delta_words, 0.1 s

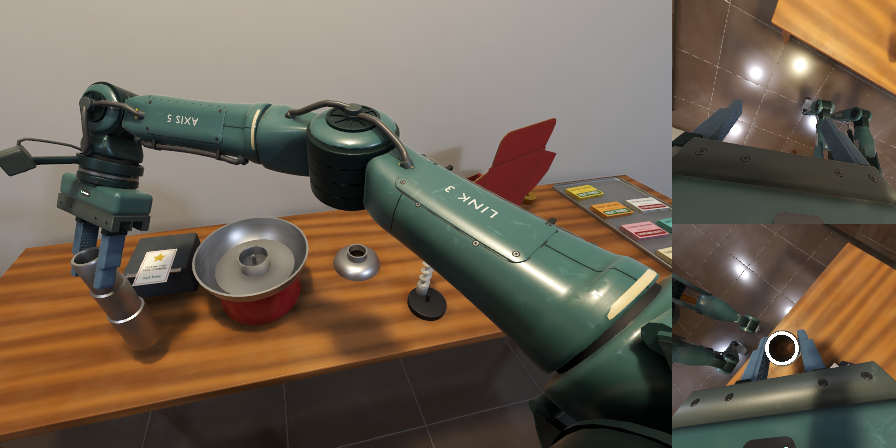R -321 300 270, -26 82 -51, -89 0 45, 37. L -558 246 7, 0 100 0, 91 0 41, 110. Base. Head -24 39. Camera 515, 0 63 78, 100 0 0

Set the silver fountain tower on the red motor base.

R right 7 up 28 away 6 cw 4 close 37 L right 0 B500500500 E500500
